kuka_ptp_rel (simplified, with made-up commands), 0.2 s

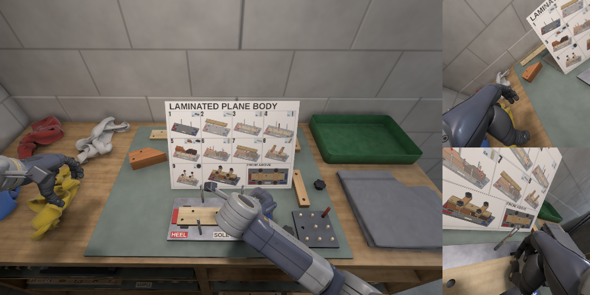R joints 24 23 -76 105 -20 -110 85, 422 -98 45, 6 -3 -100, 76 -64 7, 0, tips 18 35 106, 19 54 108, 7 44 66, -10 42 59, -22 40 53. L joints 97 69 -74 118 68 -77 14, 402 379 204, 0 0 -100, -100 0 0, 66, tips 15 -6 125, 24 -87 125, 7 -88 125, -10 -40 66, -21 -39 59. Torso joints 644. Base. Head 0 46. Camera 113 2 646, 69 0 -72, 0 -100 0

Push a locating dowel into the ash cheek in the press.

R: PTP_REL {A1 0.18, A2 -0.16, A3 -0.13, A4 -0.12, A5 -0.12, A6 0.23, A7 0.01}
L: GRIP(66.6)
